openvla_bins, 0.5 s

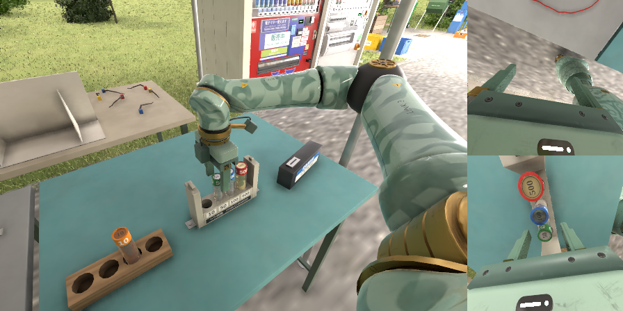R -41 58 544, -1 79 61, 58 50 -65, 60. L -494 282 -79, 0 79 61, 72 -42 55, 110. Base. Head -44 38. Camera 499, 0 -79 -61

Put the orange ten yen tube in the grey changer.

97 115 85 128 128 128 138 128 128 128 128 128 128 255 128 128 128 128 128
